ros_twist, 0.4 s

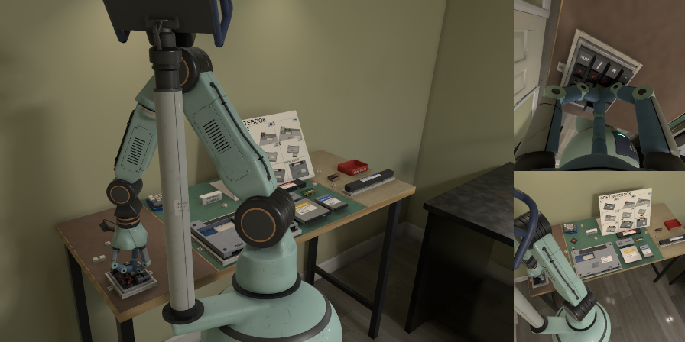R 203 295 883, 0 0 -100, 26 -97 0, 0, tips 0 -6 131, 5 4 131, -6 3 131. Base. Camera -849 326 1617, 86 -32 -39, -33 -94 3

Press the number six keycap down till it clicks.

twist: {linear: {x: 0.002, y: -0.002, z: 0.012}, angular: {x: 0.00, y: 0.00, z: 0.00}}
gripper: {position: 0.007}
thumb: {thumb_x: 0.000, thumb_y: 0.001, thumb_z: 0.001}
index: {index_x: -0.001, index_y: 0.000, index_z: -0.001}
middle: {middle_x: 0.000, middle_y: -0.001, middle_z: -0.001}
cmd_vel: {linear: {x: 0.000, y: 0.000}, angular: {z: 0.000}}
